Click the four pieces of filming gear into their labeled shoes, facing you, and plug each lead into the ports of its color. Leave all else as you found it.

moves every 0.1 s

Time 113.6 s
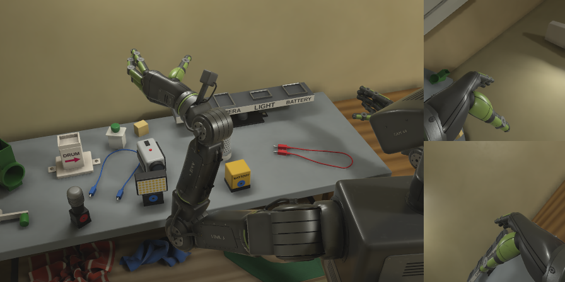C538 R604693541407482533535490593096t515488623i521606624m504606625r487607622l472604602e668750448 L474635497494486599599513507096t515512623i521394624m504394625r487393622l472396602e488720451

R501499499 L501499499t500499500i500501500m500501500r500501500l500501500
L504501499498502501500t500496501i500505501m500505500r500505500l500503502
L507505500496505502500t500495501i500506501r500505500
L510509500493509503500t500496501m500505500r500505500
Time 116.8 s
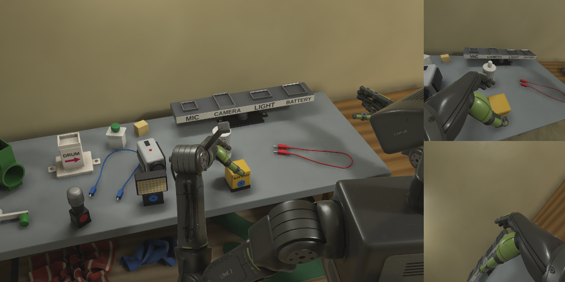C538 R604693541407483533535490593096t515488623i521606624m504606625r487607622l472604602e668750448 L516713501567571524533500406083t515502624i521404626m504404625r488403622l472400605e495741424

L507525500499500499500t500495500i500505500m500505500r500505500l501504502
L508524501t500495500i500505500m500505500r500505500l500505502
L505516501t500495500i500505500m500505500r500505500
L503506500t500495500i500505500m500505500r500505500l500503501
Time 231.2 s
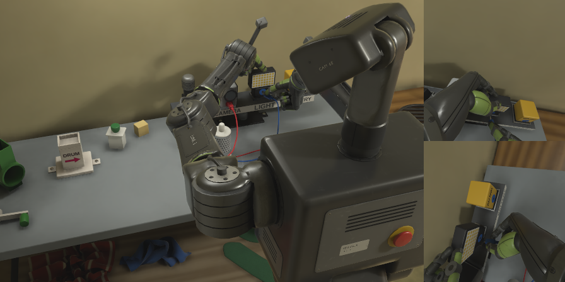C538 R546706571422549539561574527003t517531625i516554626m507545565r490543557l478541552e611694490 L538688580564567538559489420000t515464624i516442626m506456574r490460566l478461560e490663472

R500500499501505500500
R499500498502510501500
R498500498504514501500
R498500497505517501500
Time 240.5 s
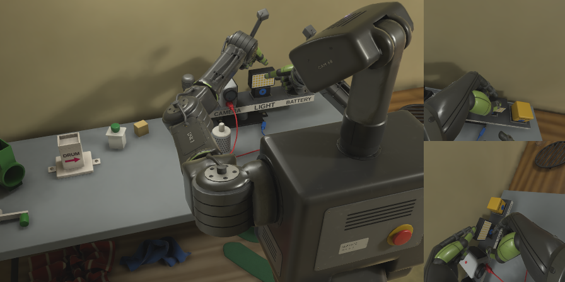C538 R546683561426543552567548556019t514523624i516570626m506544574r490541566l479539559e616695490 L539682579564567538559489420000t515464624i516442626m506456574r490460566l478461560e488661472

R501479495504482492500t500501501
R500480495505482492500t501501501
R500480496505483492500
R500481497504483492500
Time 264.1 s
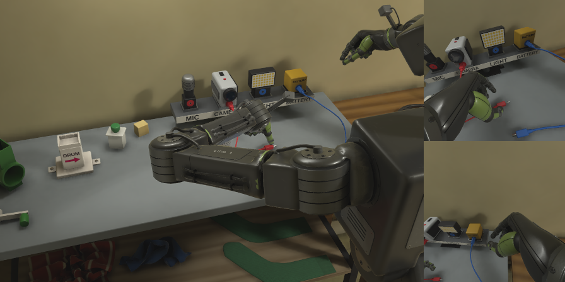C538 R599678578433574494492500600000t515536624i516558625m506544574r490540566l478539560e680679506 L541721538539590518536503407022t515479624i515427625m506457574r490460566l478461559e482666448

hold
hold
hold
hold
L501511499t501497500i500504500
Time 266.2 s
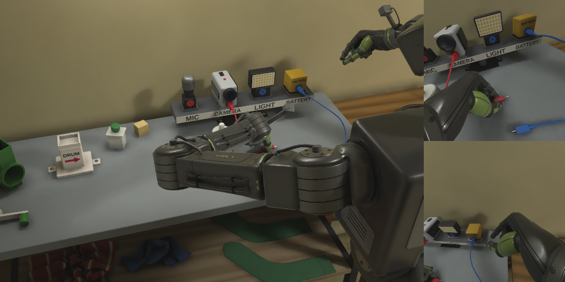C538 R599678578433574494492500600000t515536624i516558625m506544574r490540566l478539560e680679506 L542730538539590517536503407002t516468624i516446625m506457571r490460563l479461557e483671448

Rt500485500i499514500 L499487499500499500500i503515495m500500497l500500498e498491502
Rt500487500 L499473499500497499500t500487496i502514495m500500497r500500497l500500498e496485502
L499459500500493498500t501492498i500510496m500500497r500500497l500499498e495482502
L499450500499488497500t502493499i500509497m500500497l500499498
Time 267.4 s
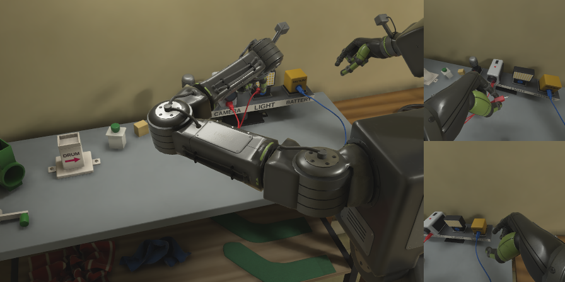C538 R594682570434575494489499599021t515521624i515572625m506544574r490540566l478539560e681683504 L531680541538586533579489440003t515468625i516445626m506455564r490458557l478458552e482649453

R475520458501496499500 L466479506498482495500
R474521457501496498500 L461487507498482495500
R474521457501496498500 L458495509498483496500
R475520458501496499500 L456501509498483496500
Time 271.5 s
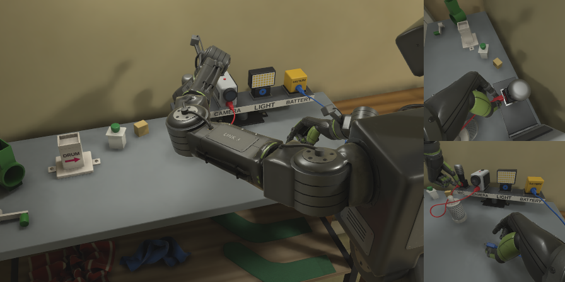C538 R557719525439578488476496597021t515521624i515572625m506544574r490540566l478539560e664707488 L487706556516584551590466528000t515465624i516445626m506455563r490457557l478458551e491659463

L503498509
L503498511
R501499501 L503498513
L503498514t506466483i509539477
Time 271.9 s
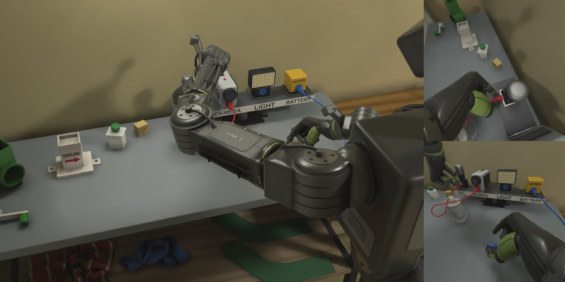C538 R557719525439578488476496597021t515521624i515572625m506544574r490540566l478539560e664707488 L487706557516585551590466529000t513464623i516444626m506455563r489457556l478458551e493658464

L503498514
L504499511
L503500508
L502500504
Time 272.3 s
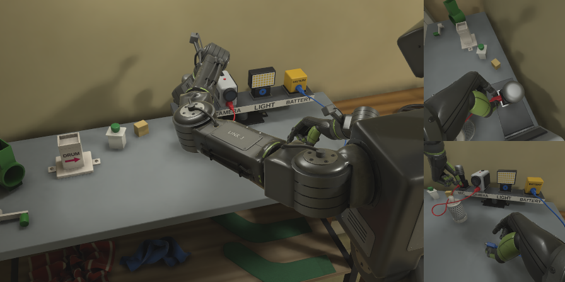C538 R557719525439578488476496597021t515521624i515572625m506544574r490540566l478539560e664707488 L486706558516585551590466529000t511463623i516443627m506455563r489457556l478458551e494658466

L502500501
L502500500
L502500500
hold
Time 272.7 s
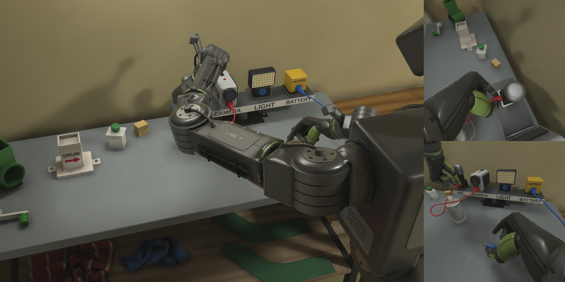C538 R558719526439578488476496597021t515521624i515572625m506544574r490540566l478539560e664707488 L486706558516584552590466528000t513463623i516443627m506455563r489457556l478458551e492659464

hold
R499513500t500505500i500495500
R498526500500501499500
R499525500t500505500i500495500
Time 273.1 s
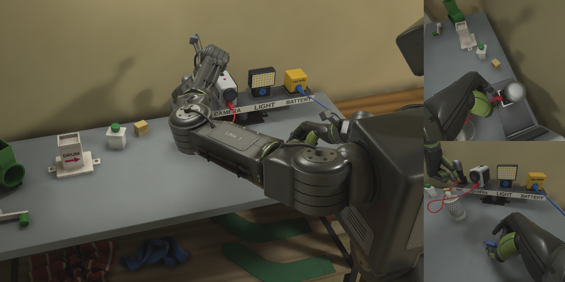C538 R557725526439579488477496597016t515525624i515568625m506544574r490540566l478539560e664709486 L486706558516584552590466528000t513463623i516443627m506455563r489457556l478458551e492659464

R500515500t500504500i500495500 L502499501
R501508499t500504500i500495500e502500500
Rt500504500i500495500e502499502
Rt500504500i501495500 Lt505467483
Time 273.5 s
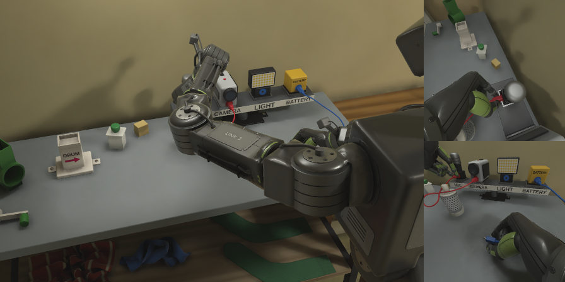C538 R557729526440579489477496597009t516529624i515563626m506544574r490540566l478539560e664709485 L486706558516584552590466528000t513463623i516443627m506455563r489457556l478458551e492659464

Rt499504500i500495500
Rt499504500i500495500
Rt499504500i500495500
Rt499505500i501496500
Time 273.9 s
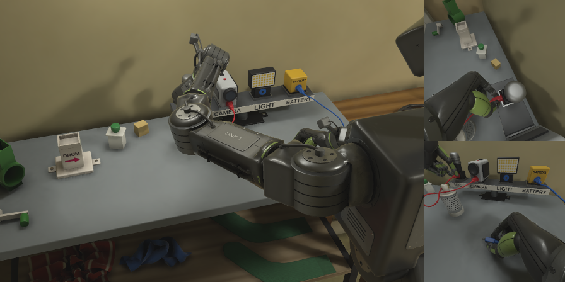C538 R557729526440579489477496597003t516533625i516558626m506544574r490540566l478539560e664709485 L486706558516584552590466528000t513463623i516443627m506455563r489457556l478458551e492659464

Rt499504498i501495498
Rt500509497i502490496m500500498r500500498l501501498
Rt500512496i502487495m500500497r500500497
Rt500508498i501493498m500500497r500500497l501500497
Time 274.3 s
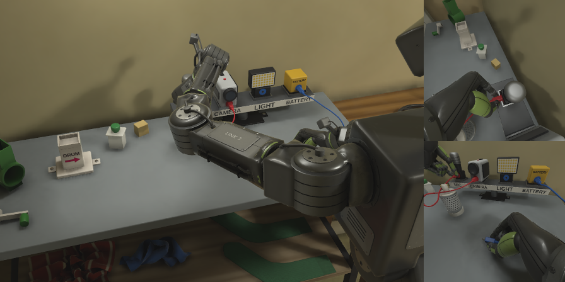C538 R557730526440579489477496597001t516533624i516556625m506544572r490540564l479540558e664710485 L486706558516584552590466528000t513463623i516443627m506455563r489457556l478458551e492659464

Rt500507498i501495498m500500497r500500497l500500497
R501497501m500500497r500500497 Lt504474489i506531485
R500487504499501501500m500500497r500500497l500500498 Lt501491497i502511496
R499476509498503502500t500506498m500500497l500501498 Lt500501500i500499500
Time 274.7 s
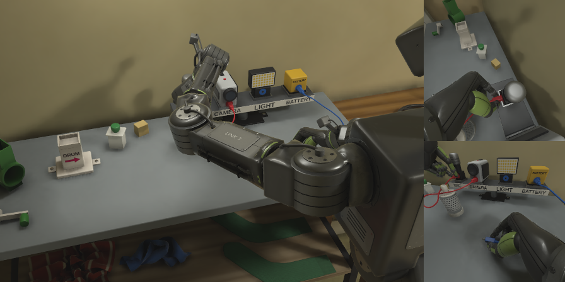C538 R557728526439579489478497597001t516534624i516557625m507544569r490540561l479540555e664709486 L486706558516584552590466528000t513464623i516443627m506455563r489457556l478458551e492659464

R497477520496508503500 L501499500t500503500i500497500
R495483530493513504500m500500498r500501499l500501498 L501499498t500505500i499496500
R494489530491515505500 L501494492t502514500i499486498m500500502r500502503l500502504
R495491525491516505500 L501487485t502511501m500501507r500501503l500501503e488493489
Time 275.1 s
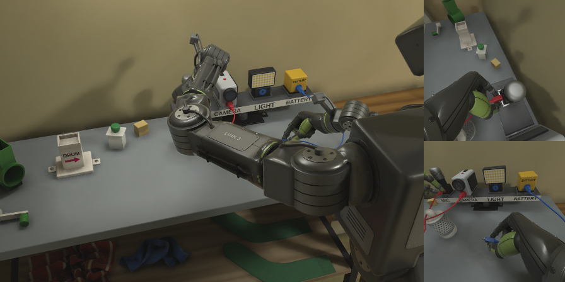C538 R554720538433574491494506600001t516534624i516557625m507544566r490541559l478541553e656708489 L487705557516584552590466527010t513471623i515436626m506455564r490457557l478459552e491659463

R497493519492516505500r500501499 L504478479501502500500t502505501i500493499m500501505r500502506l501502506
R497492516492516505500e482499501 L509471477502504500500i500501500r500501504l501501504
R497492514491516505500e484495504 L518464482503509501500m500500502r500500503l500500503
R498493513491516505500e488492508 L527461489504514501500r500500502l501500502
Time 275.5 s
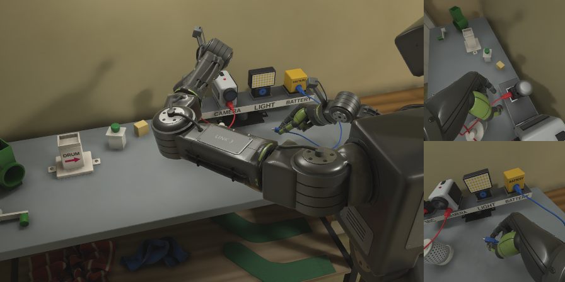C538 R552718545428569498514518597001t516534624i516557625m507544566r490542558l478541552e648707490 L489696549518583553591465523018t515476624i515430625m506456569r490459563l478461557e483654455

R499494512492516505500e487493506 L531467498505517502500m500500502r500500502l501500502
R499494511492515505500e485496503 L529476505506516502500m500500502
R499496506495509503500 L518487505504510501500m500500502r500500501
L507495501m500500502r500501501
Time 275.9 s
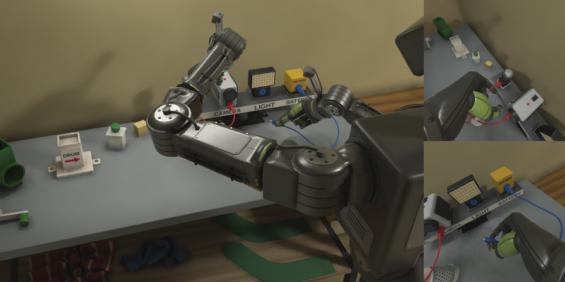C538 R551715550423564506533531589001t516534624i516557625m507544566r490542558l478541552e643705491 L501684549529579554594467498017t515476624i515430625m506457572r490459565l479461559e482651453

Lm500500502
R501498499 Lm500500502
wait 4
L501500499
hold
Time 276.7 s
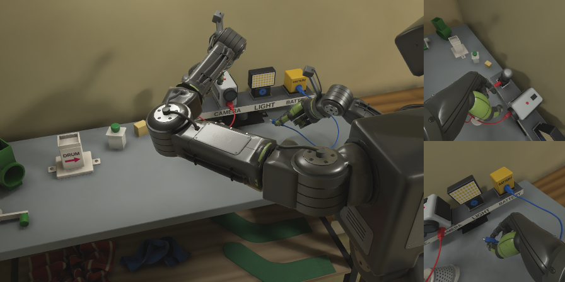C538 R551715550423564506533531589001t516534624i516557625m507544566r490542558l478541552e643705491 L501683549529579554594467498017t515476624i515431625m507457574r490460566l479461559e482651453

hold
L501498499
R500496505499502501500t501506498 L504498502501503500500t500488500i501512500
R498490514497505502500 L510498507502507501500t501491498i501508498
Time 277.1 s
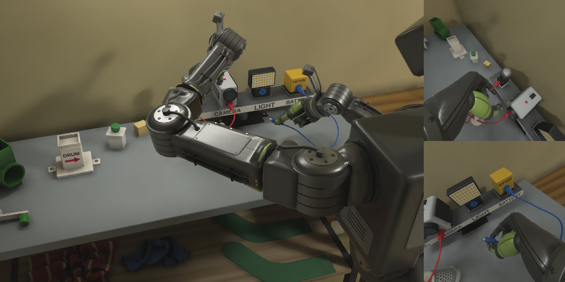C538 R551715551423563507534532588001t516534624i516557625m507544566r490542558l478541552e643705492 L502684550530579554594467496013t515473624i515433626m507457574r490460566l479461559e482651453

R497485520494509503500 L517499512504510501500t500497500i500504500
R496484523492512503500 L522499517505514502500t500497500i500503500
R496485521491514504500 L524499519506516502500t500500501i500501501
R497488515491515504500e481484509 L525499520507517502500t500497500i500504500
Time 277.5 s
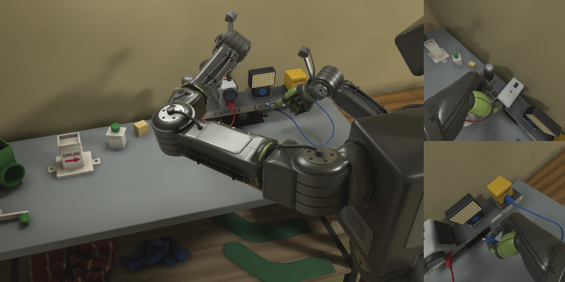C538 R548708561421560514548545576001t516534624i516557625m507544566r490542558l478541552e634699495 L511684558540576552592470473004t515467624i516440625m507457574r490460566l479461559e484653456

R499491510491515504500e488484510 L526499520507517502500t501491497i501509497m500500499
R499493507491514504500e491484510 L526498520506517502500t502477491i504522490m500500497r500500497l500500498
R499495504491514504500e492485509 L526498520506516502500t500496499i500504499m499500500r501500500l501500500
R499497502491514504500e492486508 L525499520507516502500t500497500i500503500m500500497r500500497l500500497
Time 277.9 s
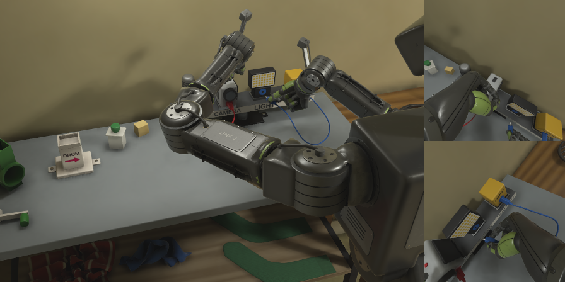C538 R547706565422558522559557557001t516534624i516557625m507544566r490542558l478541552e629693499 L523684567551572547582477448000t515460622i517448623m506457573r490460564l479461558e488655460

R500497500491515504500e493487507 L525499520507517502500t500504501i499497501m500500497r500500497l501500497
R500497500491515504500e493487507 L525499520506517502500t500505502i499495502m500500502r500500502l500500502
R499498499491514504500e493487506 L525499520506516501500t500504502m500500502r500500502l500500502
R499499500491514504500e492486506 L524499519506515501500t500502501m500500502r500500502l500500502
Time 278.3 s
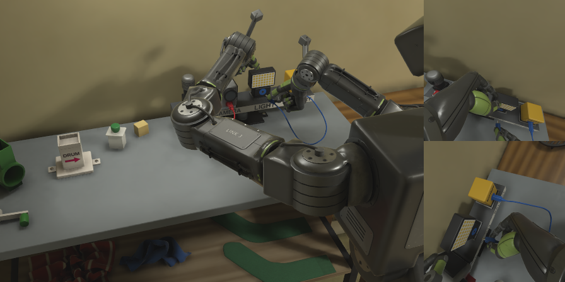C538 R546705565424557531565567534001t516534624i516557625m507544566r490542558l478541552e627688502 L533684576560569540567484427000t515464624i516443626m506457573r490460565l479461559e493657466

R499499502491514504500e492485506 L519503515505512501500i500499500m500500502r500500501l500500501
R499500503491514504500e491484506 L513511509503507501500
R498500505492512503500e491483505 L506514504502503501500r500500501
R497501508494508502500t502506499e490483504 L502513500
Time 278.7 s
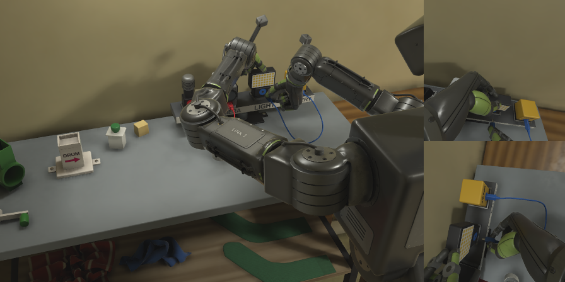C538 R545706568428558538566574513001t516534624i516557625m507544566r490542558l478541552e623681504 L538688580563569537559488420000t515464624i516443625m506457575r490460566l479461559e498659469

R498501508497505502500e492488503 L500511499
L501513499499500500500
R501499501 L501515499i499498501
Li498496501
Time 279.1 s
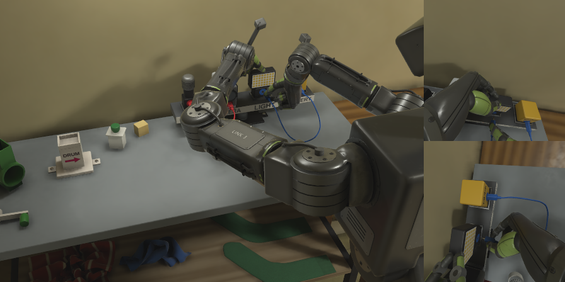C538 R545706569429558540566575510001t518534624i516557625m507544566r490542558l478541552e622678505 L537689580563567538559489420000t515464624i517446624m506457575r490460566l479461560e498661469

Li498494502
hold
Li497492502
R500499502500499500500 Li497491502
R499499506500497500500 Li497490502
R498499509500496500500e499489504 Li497490503
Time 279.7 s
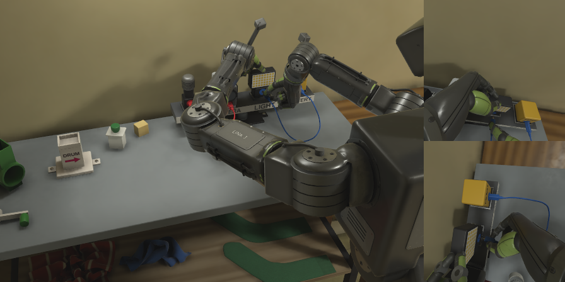C538 R544706570428558538566575511001t518534624i516557625m507544566r490542558l478541552e621677505 L537689580564567538559489420000t515464624i517446624m506457575r490460566l479461560e498661469

R497499510e498485505 Li496489503
R498499508
Li496488503
Rt501507498i501492498m500501499 Li496488503
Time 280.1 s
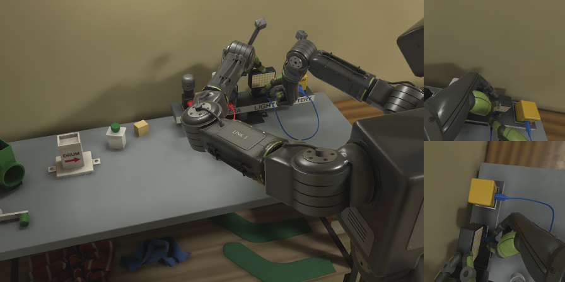C538 R543706573427558537565575513001t517534624i516557625m507544566r490542558l478541552e620673506 L537688580564567538559490420000t515464624i516445625m506457575r490460566l479461560e498661469

Rt501509497i501491497m500501498r500501499l500501499 Li496488503
Rt501510497i501489496r500501498 Li496487503
Rt502511497i502488496m500500498
Rt502512496i502487495 Li496486502
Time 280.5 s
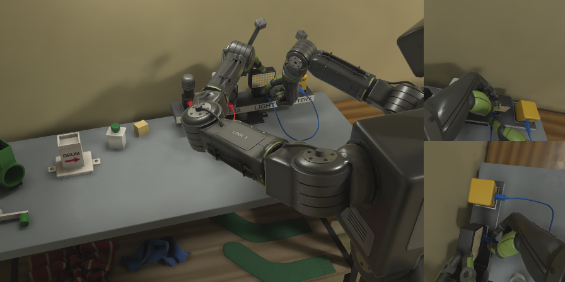C538 R543706573427558537565575513001t516534624i516557625m507545563r490543557l478542551e620673506 L537688580564567538559490420000t515464624i516445625m506457575r490460566l479461560e498661469

Rt502513496i502486495 Li496485502
hold
Li496484503
Rt502518494i503482493 Li495484503
R499499502t504529487i506471485m500500501
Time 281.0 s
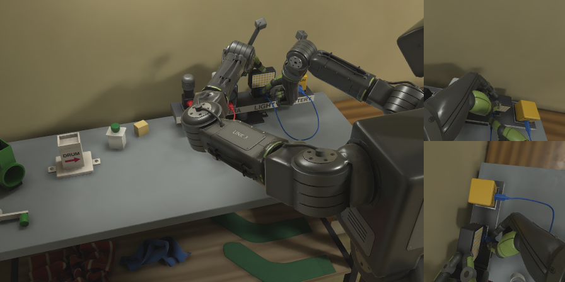C538 R543706573427558537565575513001t516535624i516556625m507545563r490543556l478542551e620673506 L538688580564567538559490420000t515464624i516444625m506457575r490460566l479461560e498661469

R498498502t505534483i508466480e501495501 Li495483503
R498498503501500501500t505534482i508465479m499500500e501494503
R498498505t504534483m500500499e500493503 Li495483503
R498498506t504533483e498492503
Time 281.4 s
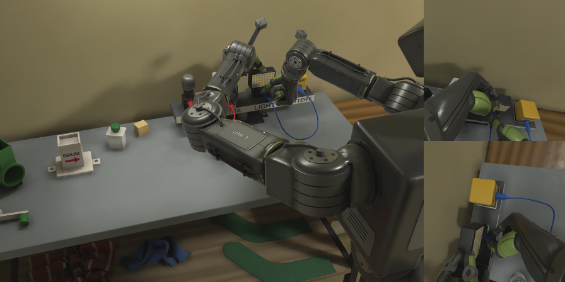C538 R543706573427557537565575513000t517536624i516557625m506545563r490543556l478542551e620671507 L538688580564567538559490420000t515464624i516443626m506457575r490460566l479461560e498661469

R497499507e496492502 Li495483502
R496499508e494491501
R495499509e494491500
R495499510e493490500 Li496486502
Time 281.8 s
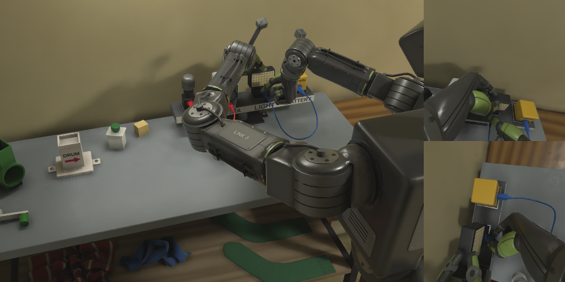C538 R542706574427558537565575512000t516537623i516557626m507545563r490543556l478542551e619668508 L538688580564567539559490420002t515464624i515437626m506457575r490460566l479461560e498661469

R495499510t504533483e493489501 Li496489501
R495499511 Li496492501
R495500511 Li496496500
R497501508 Li497500500
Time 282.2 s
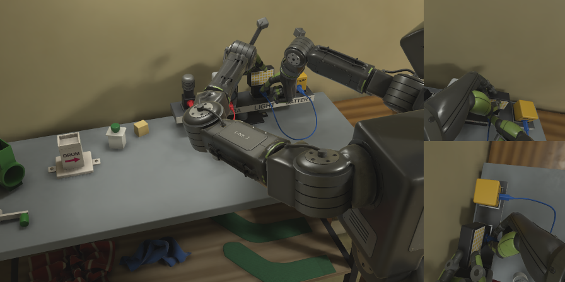C538 R542705575427558537565575512000t514538623i516558626m507545563r490543556l478542551e618666508 L539687580563567539559491420005t515464624i515432627m506457575r490460566l479461560e498661469

R499503505e505498503 Li497502500
R501503502e508498505 Li497504499
R501503499e509501503 Li497503499
R500502500500500500500 Li497501499
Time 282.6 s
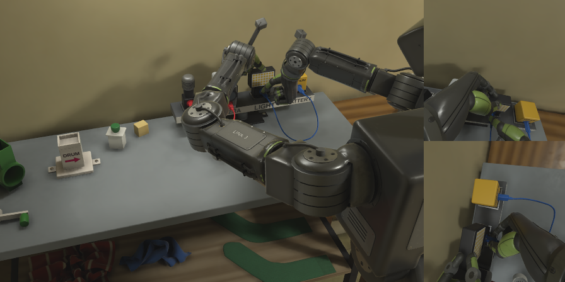C538 R543706575427557537565575513000t514537623i516557626m507545563r490543556l478542551e621666510 L537688580563567539559490420000t515464624i516444625m506457575r490460566l479461560e498661469

hold
hold
Li496492502
R496498506
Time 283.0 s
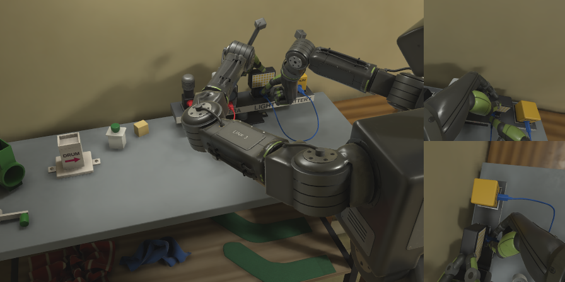C538 R543706575427558537565575512000t513538623i516558626m507545563r490543556l478542551e622666510 L537689580563567538559490420000t515464624i516446624m506457575r490460566l479461560e498661469

R493498510 Li496491503
R492497511e483485497 Li496490503
R491498512e483484496 Li496491502
R490498514e482486493 Li496492501
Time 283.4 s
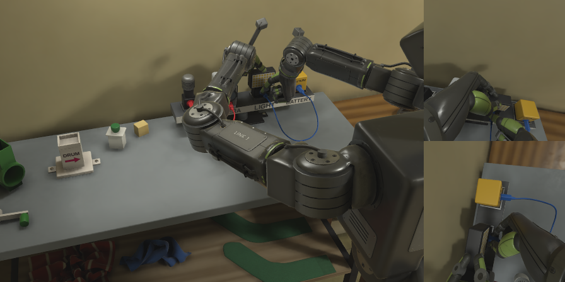C538 R541705576427558537566574512000t510541621i515560626m507545563r490543556l478542551e617662508 L538688579563567538559490420000t515464624i516442626m506457575r490460566l479461560e498661469

R491499513e484489493
R493500512t510528486i509459478e488490496 Li496493501
R495501511
R497501507
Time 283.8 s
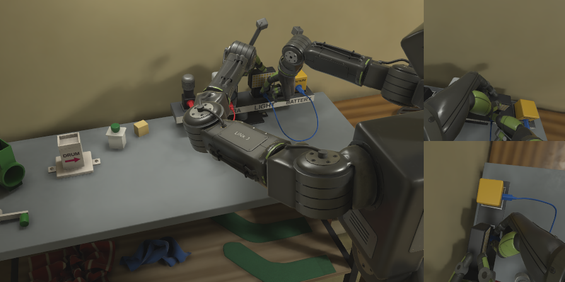C538 R541705577428559536566574511000t509542621i515562626m507545563r490543556l478542551e615659508 L538688579563567539559490420000t515464624i516441626m506457575r490460566l479461560e498661469

R500502502 Li496495501
R502503498e517503508
R503503495e516502507
R503502496e511502504
